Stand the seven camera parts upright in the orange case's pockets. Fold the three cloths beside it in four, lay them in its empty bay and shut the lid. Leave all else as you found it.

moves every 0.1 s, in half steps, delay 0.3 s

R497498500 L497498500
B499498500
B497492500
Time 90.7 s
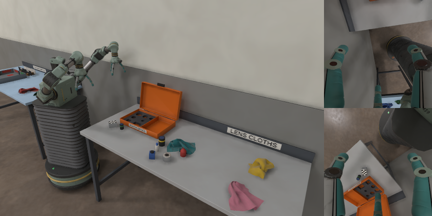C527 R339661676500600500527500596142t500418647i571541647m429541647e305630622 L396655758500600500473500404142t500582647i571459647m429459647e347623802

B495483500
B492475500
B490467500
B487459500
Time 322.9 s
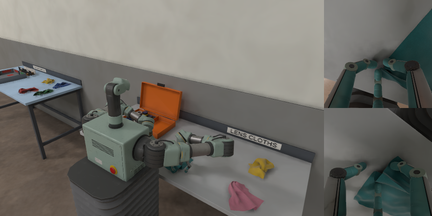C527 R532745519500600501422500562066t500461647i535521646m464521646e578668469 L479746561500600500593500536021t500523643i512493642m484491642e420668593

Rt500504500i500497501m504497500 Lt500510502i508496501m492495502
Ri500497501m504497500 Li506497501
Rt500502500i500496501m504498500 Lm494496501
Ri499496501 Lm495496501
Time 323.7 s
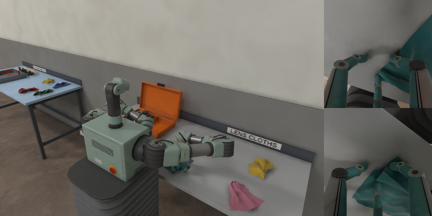C527 R532745518499600500422499562057t500465647i533519647m469518647e578668468 L479745561501600500593499536057t500538647i531482646m469482646e419668593

Lt500495500i494503499m505503499
Lt500499501i500500501m500500501
Ri499498500 L498500499t500501502i503498502m498499502
Ri499498500m499501500 Li503498502m498499502
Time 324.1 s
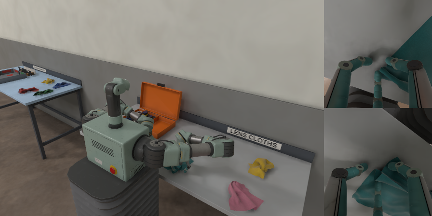C527 R532745518499600500422499562054t500465647i531517647m471517647e578668468 L479746561500600500593500536030t500527644i519489643m482489643e419668593

hold
Lm498499501
Ri500499501 Li501499501m498499501
Ri500500501 Lt500502501
R498502499501500496500 L497502498504498501500i502499501
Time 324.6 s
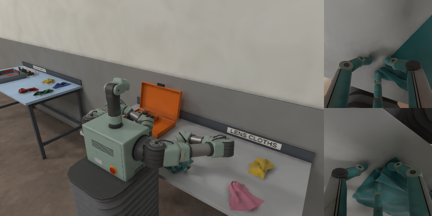C527 R532745518500600500422499562053t500465647i530516646m470517647e578668468 L479745561501600500593499536034t500527645i522488645m480488645e419668593

R496500499503500490500m498500500 L497500498508498499500m498499501
R496498499505500484500i500501501 L497498498514500498500
R496496499507500482500i501501501m499500500 L497496498517500498500
R494498495505500484500m501500500 L494496495514500498500
R493500489i501502501m501500500e496492515 L492498491
R492500484 L487500487506500499500t500506501i506496501m491494502
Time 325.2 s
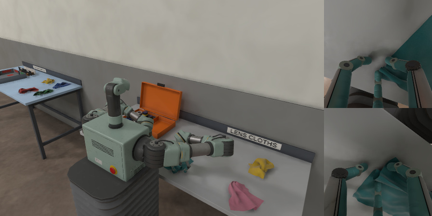C527 R532745518504600502422502562054t500465647i529516647m469517647e578667470 L479745561501600505593497536036t500528646i523487646m479488645e421667593

R490502477i502503501 L485500483t500507501i507496501m488492502
R488502473i504502501 L482500481i506496500m486491502
R491502470i505502501 L481500479t500502500m487491502
R489502468i506502501 L479502478m489492502
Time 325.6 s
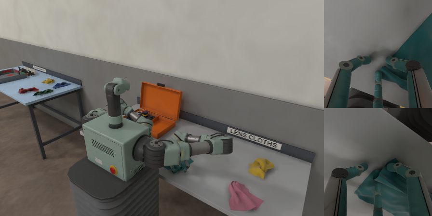C527 R531744517509600504422505562052t500465647i527516646m470518647e577666472 L478745560502600510593495536038t500529646i524486646m479488645e422667593

R489502468i507502501 L479502478m491493502
R488502470 L479504478
R490500471i507501502 L479504478
R488500473 L479504481m494495503
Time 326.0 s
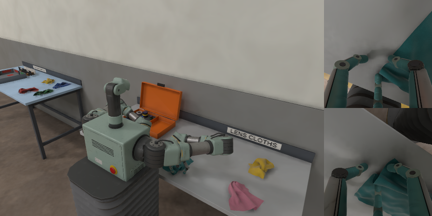C527 R530744513509599504422505562053t500465647i528518646m470517647e578666470 L475744557502599510593494536054t500535647i530483646m469483645e421667593

R492502475i507501502 L481504482m495495503
R492502481
hold
Lm495495503
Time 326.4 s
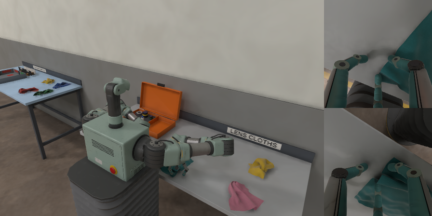C527 R528744509509599504422505562054t500465647i530518646m470517647e578667469 L473744554502599510593494536055t500535647i530482646m468482646e421667593

Lm495495503
Lm496495503
hold
hold
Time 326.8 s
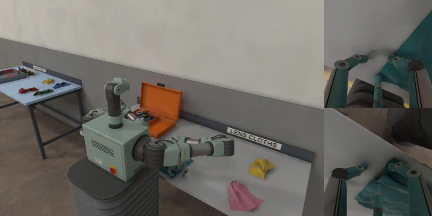C527 R528744508509599504422505562054t500465647i530518646m470517647e578667468 L472744553502600510593494536054t500535647i530482646m469483647e421668593

R500496497 L496500499
R501486498i506501502 L496490499m495494502
R504472501 L497474500
R507456503t500498500i504501500m498501500 L499458502t500501500i501500500m495495501
R508448506500498500500t500490500i506504499m491505500 L505448504502498501500t500510500i509495500m493496499
R509446507500496500500t500482500i510508498m485509500 L506446505500494500500t500518500i516491500m489495498
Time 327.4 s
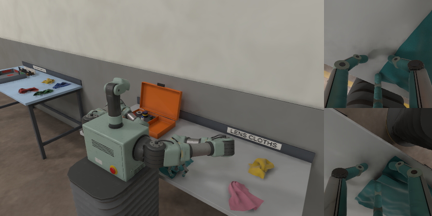C527 R528743508509599504422505562057t500465647i535519648m470517647e578666468 L471743553502600510593495536057t500535647i530482646m466479649e421667593

R511450512500486500500i509507499e502458497 L511450509500486500500m490496498
R513454516499476502500e502454497 L513454513498474499500
R517456521496466502500 L519456518496464499500
R518456525496458502500 L521454522496458499500m499500500
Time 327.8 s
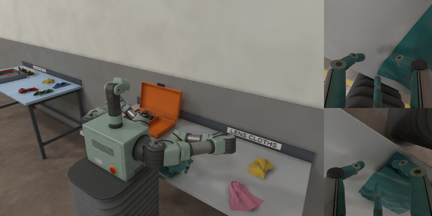C527 R529735509509599504421505561083t500450647i543525647m458524647e579661467 L472735554501599510592495539083t500550647i542476647m457474647e421661594

R519452528496454502500 L527452524496454499500
R520452529498452503500 L527452524496452499500
R520450529496450505500 L528452525495450496500
R520452529496450505500 L528452525495450496500
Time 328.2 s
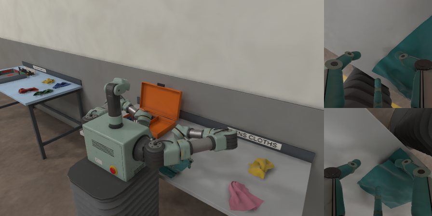C527 R532729513508600504410505543089t500447647i546526647m455526647e580653466 L476729557500600508582495557090t500553647i546474646m454473647e420659594

R519452531495450503500 L527450527495452496500
R519452531496450502500 L527450527496452499500
R519450531496452502500 L526452526496452499500
R520450529498452503500 L527452524496450499500
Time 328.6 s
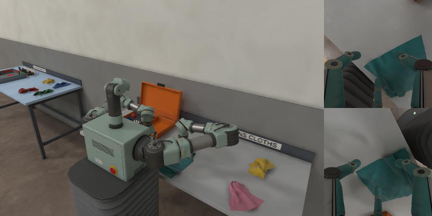C527 R536721517504600503402504518090t500447647i546526647m455526647e579647465 L480722561500600506564496577090t500553647i546474646m454473647e421657594

R520452529498452503500 L527452524496450499500
R520452529498452503500 L527452524497452498500
R517456527498454503500 L525456523497456498500
R517460524498460503500 L522460520497462498500
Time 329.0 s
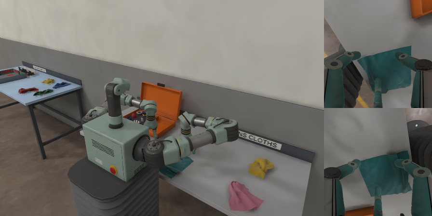C527 R539715522502600502400503495090t500447647i546526647m455526647e579642466 L484715565499600503545498589090t500553647i546474646m454473647e421655594

R511468519496468502500 L516468515497470498500
R508476512497478500500 L511476512498478499500
R504486508500486500500 L506486505498486499500
Re496490505
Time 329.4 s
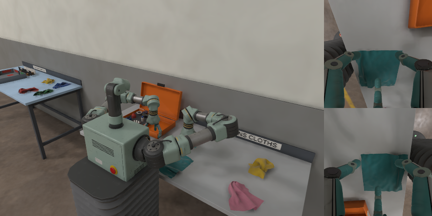C527 R542708526500600501405500469090t500447647i546526647m455526647e577636467 L489708569500600501521499598090t500553647i546474646m454473647e423652593

hold
R498496499
hold
hold
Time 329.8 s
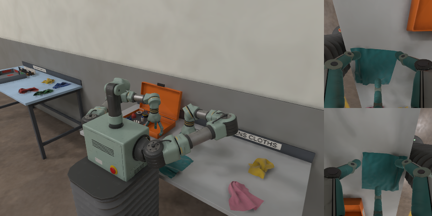C527 R543707527500600500407500464090t500447647i546526647m455526647e577635467 L490707570500600500515500599090t500553647i546474646m454473647e423651593

R498500496500498500500t500506500i495497500m505497500 L498500499500504500500t500494500i495503500m505503500
R497504495500494500500t500512500i490494500m510494500 L497504498500508500500t500488500i489506500m510506500
R495512493498488499500t500512500i490494500m510494500 L497512498500516500500t500488500m510506500
R493520492498480499500t500512500i490494500m510494500 L497520495500524500500t500488500i490506500m510506500
R492528488498472499500t500512500i489494500m510494500 L497528495502534501500t500490500i490506500m511506500
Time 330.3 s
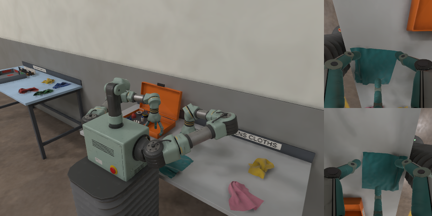C527 R543707527500600501407500463085t500450647i544525647m457525647e577634467 L490707570500600500516500599085t500550647i544475646m456474647e423651593

R490534487500464500500t500503499i496498499m504498499 L498534493502542501500t500497499i496502499m504503499
R490538484500460500500t500508498i489494497m511494497 L498538493502546501500t500491498i489506498m511507497
R490542484500458500500t500501500i499500500m501499500 L498540493500548500500t500498500i499501500m502501499
R488544483497456500500t500507499i492496498m507496498 L498540493500550500500t500492499i492505499m509505498
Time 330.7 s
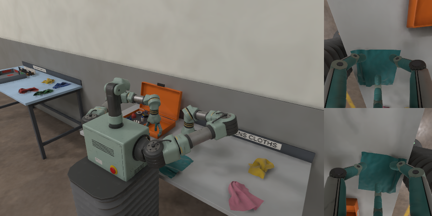C527 R542710526500600500412500453055t500465647i531518647m469518647e577636468 L490710570500600500529500596056t500535647i531482646m468482647e424653593

R488546483498456499500t500500501i500500501m499500501 L498540493500550500500t500502501i502499501m498499501
R488544483498456499500t500503499i495497499m505497499 L498540493500550503500t500502501i501499501m499499501
R488546483498456499500t500508498i489494497m511494497 L498542493500550503500t500503501
R488544483500456500500t500499501i502501501m499501501 L498542493502550501500
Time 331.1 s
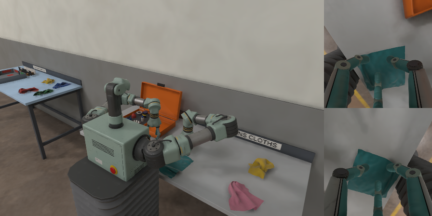C527 R540717524500600499425500434044t500470646i526515645m474515645e577639468 L489717569499600500552500585043t500530646i526485646m475486645e424655593

R488544483500456500500 L498542493500550500500
R489544481500454500500 L496540492500550500500
R488544483498456499500m496502501 L496540492500550500500
R491540485498458499500 L498540493500550500500
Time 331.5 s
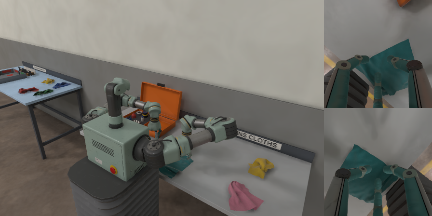C527 R539724522501600499440500420031t500474645i519511644m480511644e578641469 L489723568498600501571501570048t500532647i527484647m473484646e425656593

R492538488498462499500 L498538493500548500500
R493534489500470500500 L498534496500544500500
R495532491500478500500 L498530496500538500500
R495536493 L498532496502526501500
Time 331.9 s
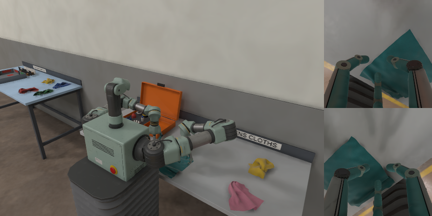C527 R538731519502600498460499408046t500469647i527515646m474515646e578645470 L489729567498600501587501549048t500532647i527484647m473484646e426659593

R495540493 L498540496
R497540498 L498544496
R497536498 L497546498
R498530499 L497538498
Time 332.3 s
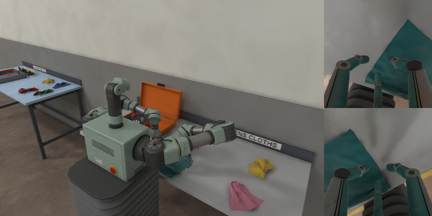C527 R537737518502600498474499403046t500469647i527515646m473515646e578649471 L489736567498600502596501528048t500532647i527484647m473484646e427661592

R498524499 L498530499
R498518499 L498522499
R498514499 L498518499
hold
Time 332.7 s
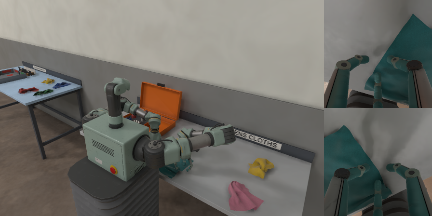C527 R537743518502600498474499403046t500469647i527515646m473515646e577652472 L489742566498600502596502526048t500532647i527484647m473484646e428665592

hold
Lm499500501
Rm499500501 Lt500501500
Rt500499500 Lm498500501
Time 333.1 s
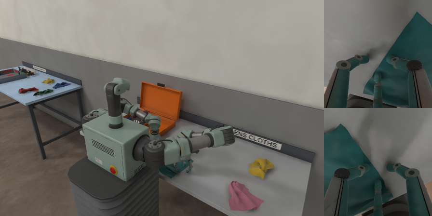C527 R537745518502600499475499403046t500469647i527515646m474515646e577654473 L489745566498600502596501526047t500532646i527484647m473484646e428667591

hold
Rt500501500i499499500m501499501
R498504499t500505499i494497498m505497499 L498506499t500495499i493504498m506504499
Rt500510497i487493495m512493496 Lt500489497i486509495m513508496
R497504500t500516495i481489492m518489492 L500506497t500484495i479512491m520512492
Rt500514495i483490492m517490492 L498504496t500486495i483510492m517510492
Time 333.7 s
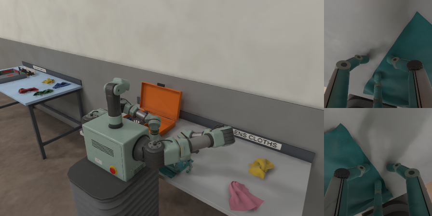C527 R537745518502600499475499403043t500471646i525515646m475515646e577654472 L489745566498600502596501526046t500531646i527484646m473484646e428667591

R496500499t500511496i488493495m512493494 L498502496t500489497i488507495m512507495
Rt500507498i493496498m507496498 L499498494t500493499
R494498501t500503500i497499501m503499501e497496510 Li498501501m502501501
Rt500502501i498499501 L501496496t500499501i499500502m501500502
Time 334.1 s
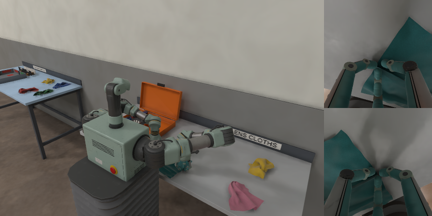C527 R537746518502600498474499403004t500487641i507504638m493504638e577654473 L490746566498600502596501527004t500514641i507496638m493496638e428668591

R496498502t500502501m502499501 L501498496t500499501i500500502m500500502
Rt500502501i498500501 L501500496t500500502i500500502m500500502
R496498502i499500502m501500502 L501500496t500500502i500499502m499500502
Rt500500502i500501502m500500502 L501498496
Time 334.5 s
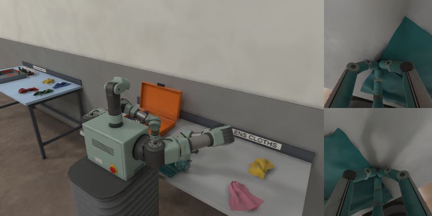C527 R536746518502600498474499403002t500489642i507503640m493504640e577654474 L490746566498600502596501527002t500511642i507497640m493496640e429667591

R496498502i501501502m499500502 L501500496m500500501
Rt500500501i499500500m501499500 L502500497t500500501i498501500m502501500
R496500502t500504499i494497497m506496497 L502500497t500495498i493504496m507504496
Rt500506497i492495495m508495495 L501500496t500492497i489507493m511507494
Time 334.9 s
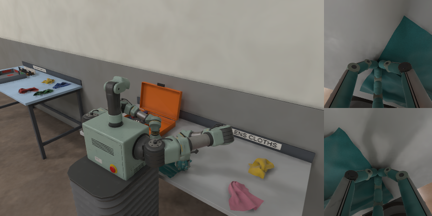C527 R536746519502600498474499403002t500490643i507504643m492505643e577654474 L490746565498600502596501527003t500510643i507496643m492495643e430667591

R494500501t500509496i488493492m513492492 L501500496t500491496i488507492m512508492
Rt500510495i488493492m513491491 L501500496i488507492m512508492
R494500501m513491491 Lt500492496m512508492
L501500496
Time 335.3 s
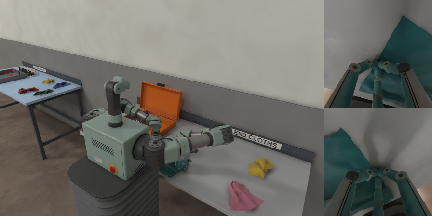C527 R536746519502600498474499403000t500492643i505503642m493505643e576654475 L491746565498600502596501527000t500508643i505498642m494495642e430667591

R496500502 L501500496
L501500496
Lt500491496i488506493
Rm513491491
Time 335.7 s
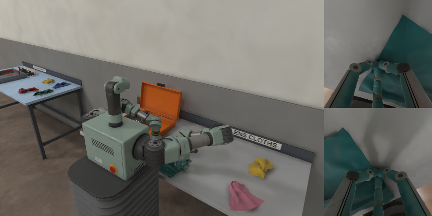C527 R535746520502600498474499403000t500492643i505503642m493505643e576654475 L491746564498600502596501527000t500508643i505498642m494496642e431667591

hold
Lt500491495i487507492m513509492
hold
Lt500491495
Li486507491m513507491
hold
L498502499
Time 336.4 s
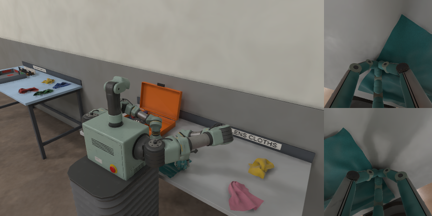C527 R535746520502600498474499403000t500492643i505503642m493505643e576654476 L491746564498600502596501527000t500507643i506498643m495497643e431667590

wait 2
R497490498 L498492499
R498480499 L498482499
R498464499 L498466499
R498450499 L498452499t500490494i486507491
R497442498 L498442499
R497440500 L498438499t500501503i501498504m499499504
R500440500 L502438501
